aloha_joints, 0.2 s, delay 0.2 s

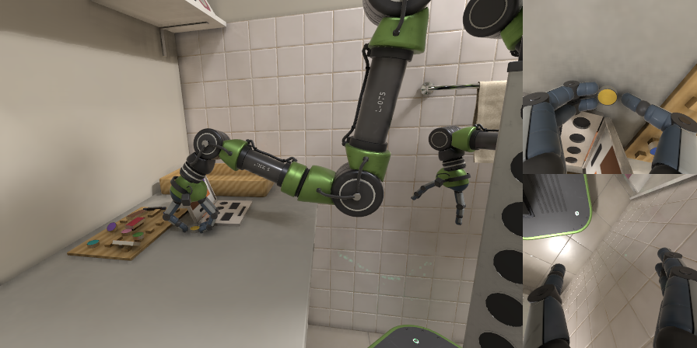R joints 4 -47 136 -1 -110 -4, 174 -226 738, 31 0 -95, 95 0 31, 126, tips 0 -75 146, 12 74 147, -12 74 147. L joints 39 3 109 -14 -74 -160, 419 526 800, 0 0 -100, 50 87 0, 28, tips 0 23 129, 12 -22 131, -12 -22 131. Torso joints 560. Base. Camera -248 741 1130, 81 -52 -26, -56 -83 -5
[0.677, 0.054, 1.904, -0.243, -1.299, -2.786, 0.22, 0.000, 0.023, 0.129, 0.012, -0.022, 0.131, -0.012, -0.022, 0.131, 0.069, -0.824, 2.368, -0.023, -1.923, -0.069, 1.00, 0.000, -0.075, 0.146, 0.012, 0.074, 0.147, -0.012, 0.074, 0.147, 0.560, 0.000, 0.000, 0.000]

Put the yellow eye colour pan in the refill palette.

[0.676, 0.052, 1.900, -0.248, -1.295, -2.780, 0.19, 0.000, 0.019, 0.131, 0.012, -0.018, 0.131, -0.012, -0.018, 0.131, 0.068, -0.823, 2.368, -0.023, -1.925, -0.068, 1.00, 0.000, -0.075, 0.146, 0.012, 0.074, 0.147, -0.012, 0.074, 0.147, 0.560, 0.000, 0.000, 0.000]
